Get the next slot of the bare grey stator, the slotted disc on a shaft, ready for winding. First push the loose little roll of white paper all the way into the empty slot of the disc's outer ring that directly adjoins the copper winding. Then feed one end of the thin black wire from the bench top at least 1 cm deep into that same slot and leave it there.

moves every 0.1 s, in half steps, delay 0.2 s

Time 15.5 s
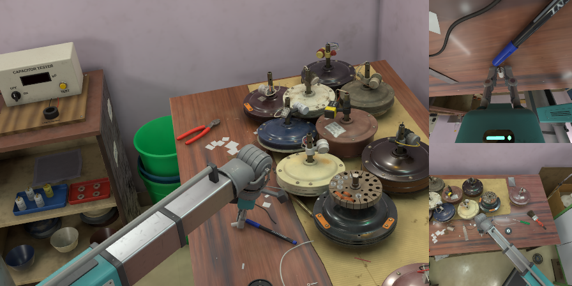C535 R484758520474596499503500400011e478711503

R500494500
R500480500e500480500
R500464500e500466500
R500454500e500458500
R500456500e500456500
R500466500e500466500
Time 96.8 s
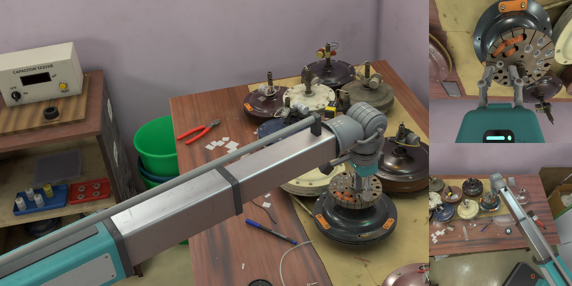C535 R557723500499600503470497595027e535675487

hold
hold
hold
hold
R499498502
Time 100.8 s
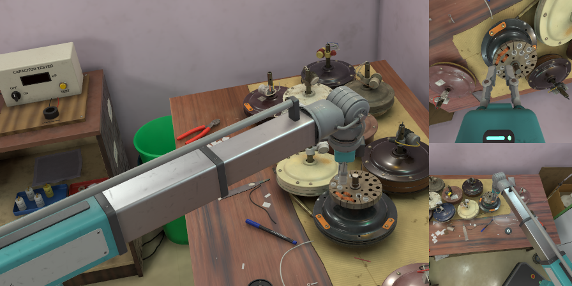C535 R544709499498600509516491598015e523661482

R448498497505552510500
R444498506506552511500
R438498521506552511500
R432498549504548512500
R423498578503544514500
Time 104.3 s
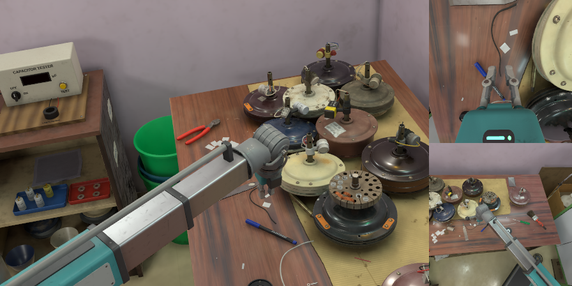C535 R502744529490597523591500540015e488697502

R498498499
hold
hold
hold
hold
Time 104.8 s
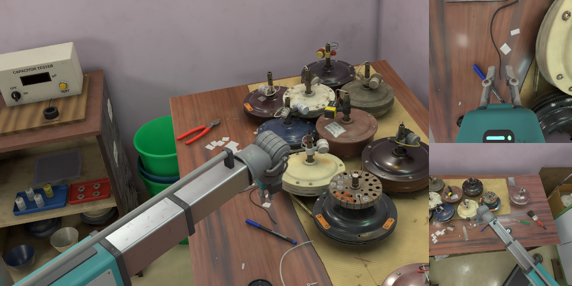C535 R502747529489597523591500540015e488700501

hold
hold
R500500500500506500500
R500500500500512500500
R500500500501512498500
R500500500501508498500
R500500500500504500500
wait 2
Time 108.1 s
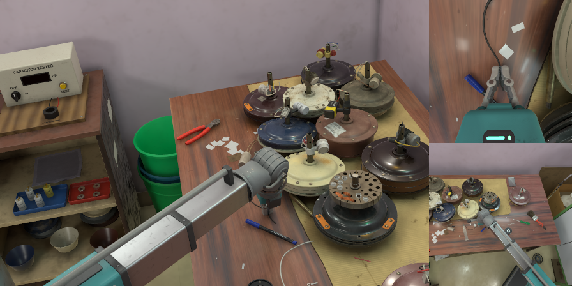C535 R502758529491596525594500533001e487711500

R499466502e499468502
R498454499e499458502
R500456500e499456502
R500468500e500468500
hold
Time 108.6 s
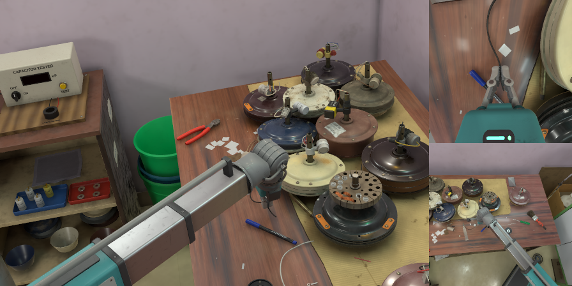C535 R502751529492596525594500533001e487705501

hold
hold
hold
R501492498512500502500
R501484496526500506500
R504474491540502507500
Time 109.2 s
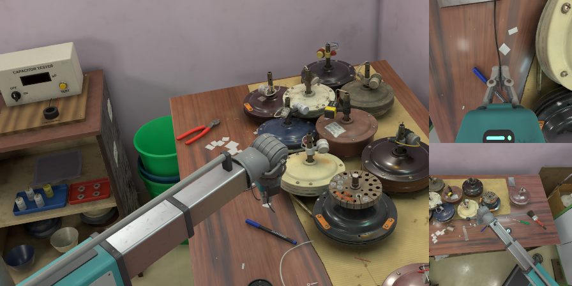C535 R502748529492596525594500533001e487701501

R508464490548504508500
R517452485553506507500
R524444481554508506500
R531440475552512503500
R537434471551516500500
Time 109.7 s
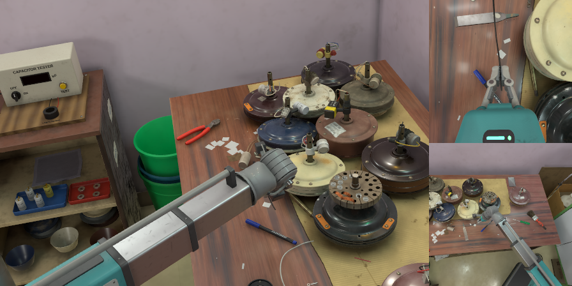C535 R504741527487581558595494529001e489701484

R542430463550518498500
R550428455550522498500
R557424447548524499500
R562424438548526499500
R566426429546528496500
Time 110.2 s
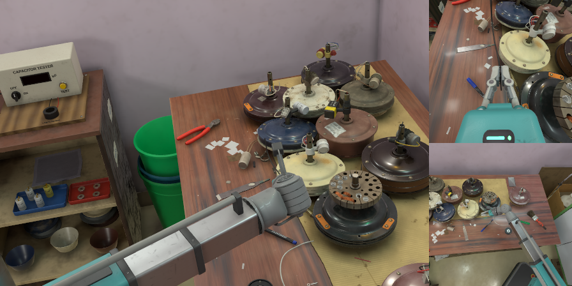C535 R514724518498546589598484510001e493701463

R569426421545532496500
R571428416542532497500
R575432415541532499500
R586434439540532501500
R593436469540530501500
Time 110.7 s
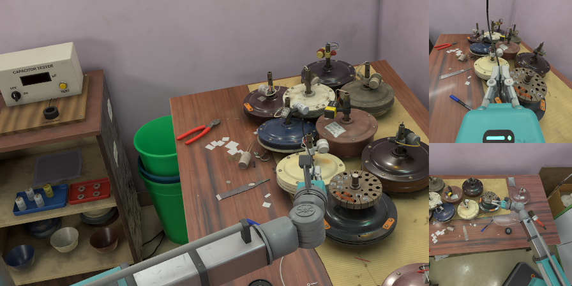C535 R532705498524507597596484478001e496701442

R585448503535522503500
R567462521526514504500
R546476526516508502500
R528486517510504502500
R512494507
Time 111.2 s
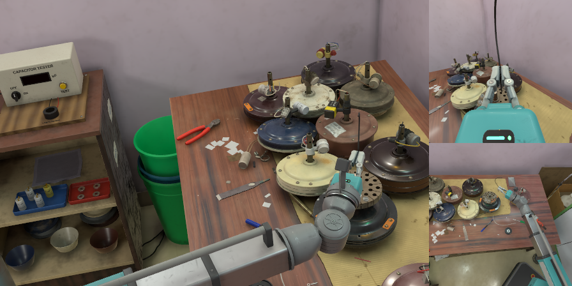C535 R553691492545478587589497454001e507701441

R503498503
hold
hold
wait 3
R500502500
R500514500e500516500
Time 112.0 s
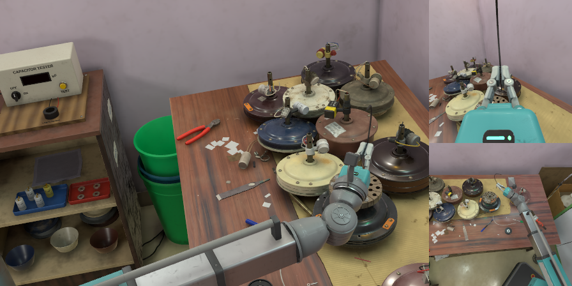C535 R557689494546474585588500452001e510701444

R500532500e500532500
R500548500e498544499
R500556500e498546499
R500556500e499546497
R500554500e500544500
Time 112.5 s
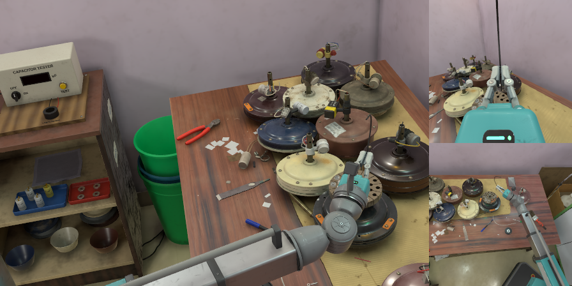C535 R557696494546475585588500452001e510707444

R500550500e500544500
R500546500e500544500
R500536500e502544501
R500520500e500526500
hold
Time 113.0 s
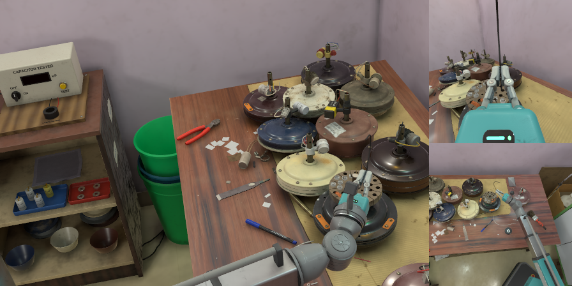C535 R557709494546475585588500452001e510720444

hold
hold
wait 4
R500500496
R500500494
hold
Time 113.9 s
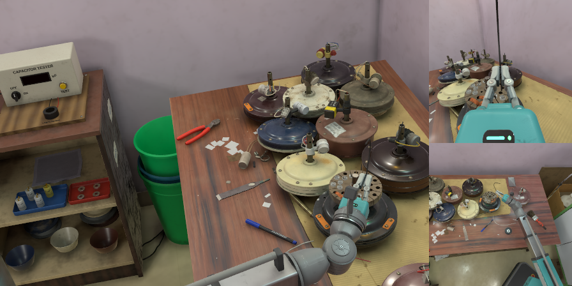C535 R557710494546474585588500452001e510723444

hold
hold
R498504499
R498514499e498514499
R500522500e500524500
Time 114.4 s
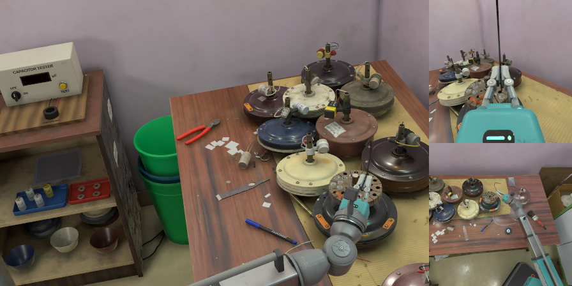C535 R557710493546475585588500452001e510723444

R502522501e500522500
hold
hold
hold
hold
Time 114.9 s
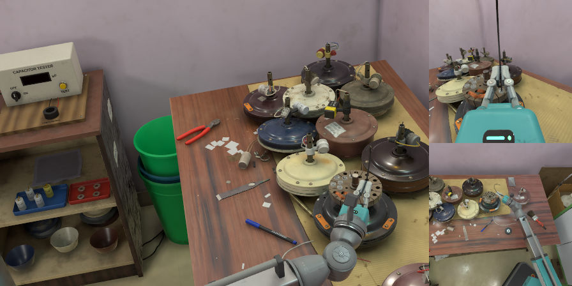C535 R557715493546474585588500452001e510727444

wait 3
R500504500
R500514500e498514499
R500522500e498524499
R500522500e498524499
hold
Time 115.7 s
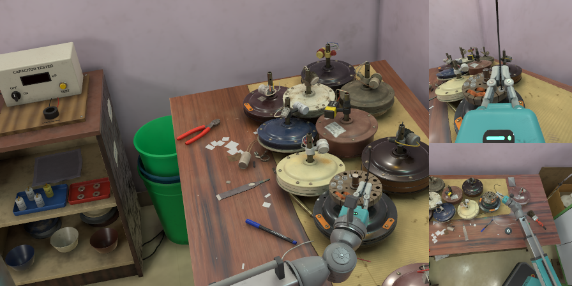C535 R557716493546475585588500452001e510728444

hold
hold
hold
R498500499
R497500501496500494500
R495500502494500487500
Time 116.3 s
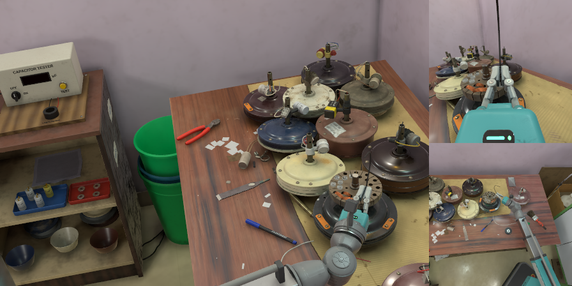C535 R557718493546474585588500452001e510731444

R495500502490500481500
R492502503489500479500
R492502503488500476500
R492502503488500476500
R494502504491500479500
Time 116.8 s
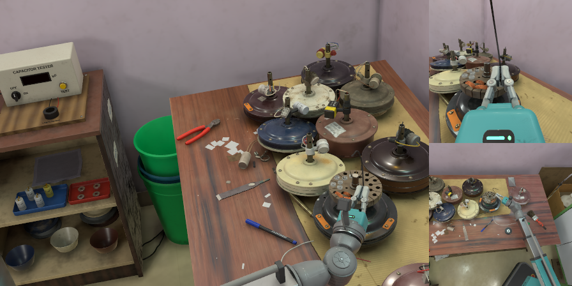C535 R555719494543475587587484453001e510731443

R494500504493500484500
R497500503495500490500
R498498499496500494500
R500500500
hold
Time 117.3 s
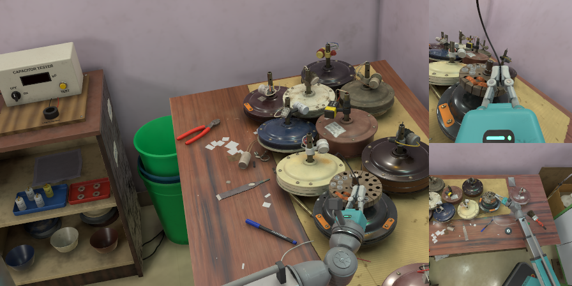C535 R554719495539475589583467454001e511731444

hold
hold
hold
hold
hold
R500500500500500500520
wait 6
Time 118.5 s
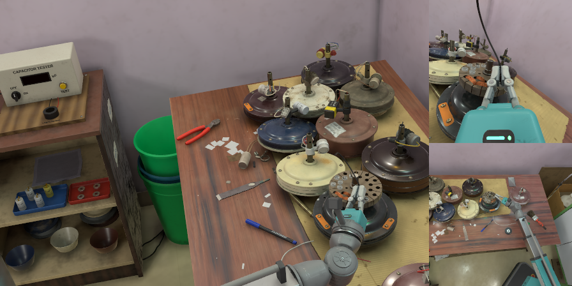C535 R554719495539476589583467455003e511731443

hold
hold
hold
hold
hold
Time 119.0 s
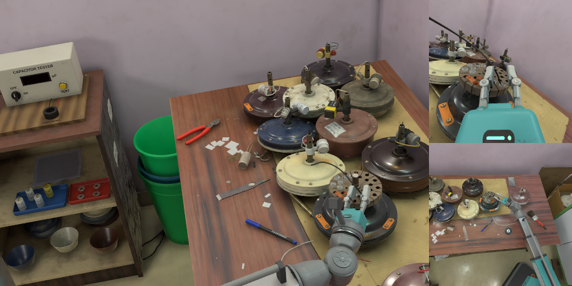C535 R554719495539476589583467455021e511731443

hold
hold
hold
hold
hold
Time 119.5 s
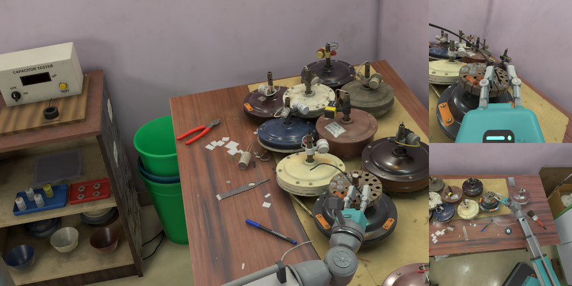C535 R554719495539476589583467455021e511731443

hold
hold
hold
hold
hold
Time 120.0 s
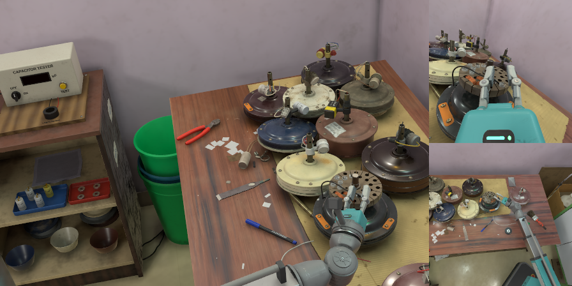C535 R554719495539476589583467455021e511731443

hold
hold
hold
hold
hold
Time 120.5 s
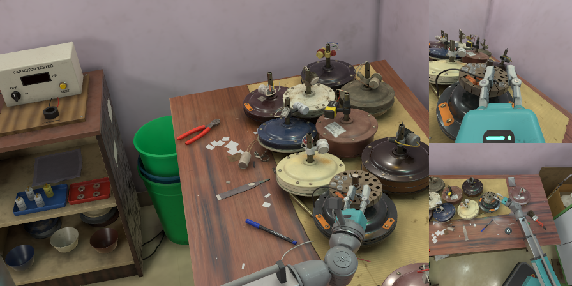C535 R554719495539476589583467455021e511731443

hold
hold
hold
hold
R500496500
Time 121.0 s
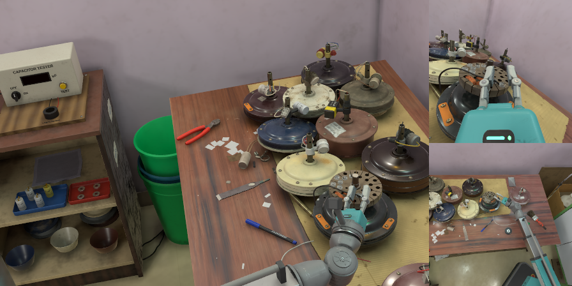C535 R554719495539476589583467455021e511731443

R500490500
R500482500e500484500
R498472499e500474500
R498464499e500466500
R500456500e500460500
R500448500e502456501
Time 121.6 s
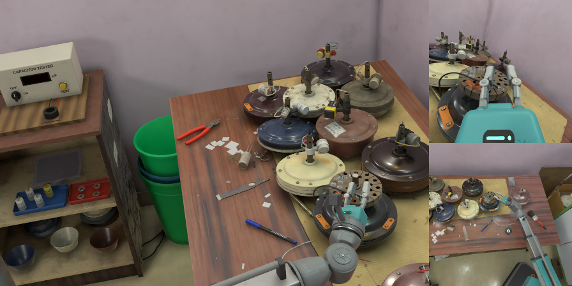C535 R554716495539476589583467455021e511727443

R500440500e501454503
R500444500e502456501
R500446500e502456501
R500446500e500456500
R500448500e500456500
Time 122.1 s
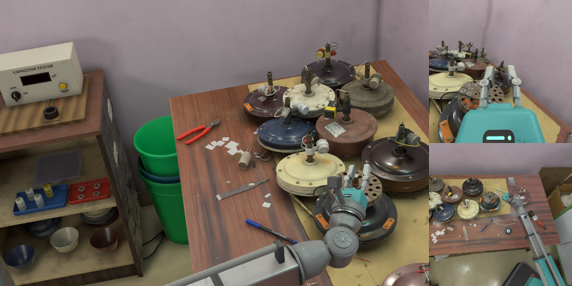C535 R554703495539474588582467454021e511715444

R500448500e500456500
R500448500e500456500
R500448500e500456500
R500448500e500456500
R500448500e500456500
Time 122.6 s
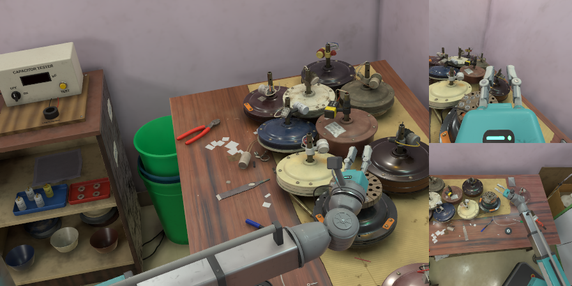C535 R554690495539474588582467454021e511703444

R500448500e500456500
R500448500e500456500
R500446500e500456500
R500448500e500456500
R500448500e500456500
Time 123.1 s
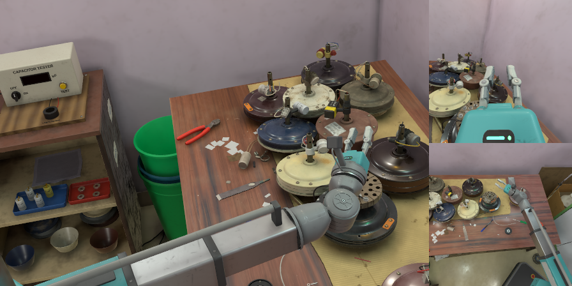C535 R554678495539474588582467454021e511690444

R499450497e500456500
R499448497e500456500
R500448500e500456500
R502448501e502456501
R500448500e500456500
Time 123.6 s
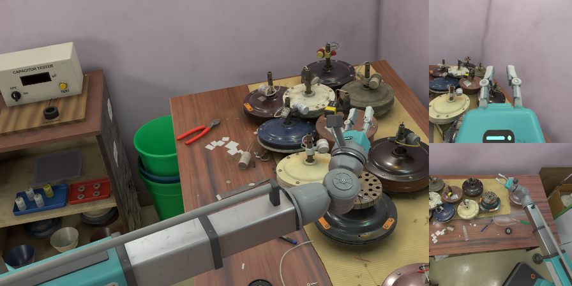C535 R554665495539474588582467454021e511678443

R500450500e500456500
R500456500e498456499
R500466500e498462499
R498476499e498474499
R500488500500500500500
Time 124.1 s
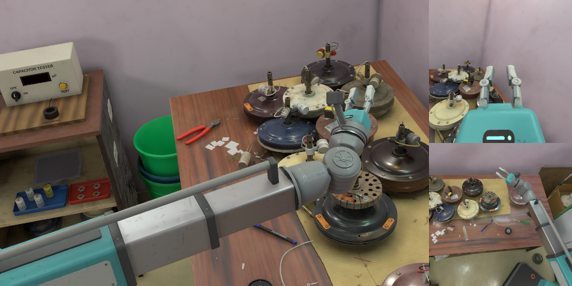C535 R554653495539475589583467454021e511665443

hold
hold
hold
R486514497489496496491
R474530494476492489500
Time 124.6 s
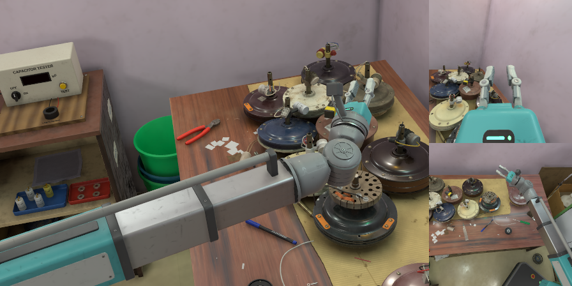C535 R554650495539475589583467455021e511662443

R464546488463488484500
R458562486455484483500
R458570486453482484500
R462574492452482486500
R470576501451480488500
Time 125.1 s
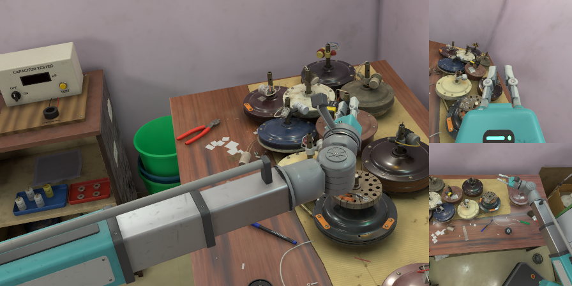C535 R546661493528498596581447475012e508662439

R475578510450478490500
R483578521450478491500
R489576528452476492500
R495572530451476494500
R500570528451478494500
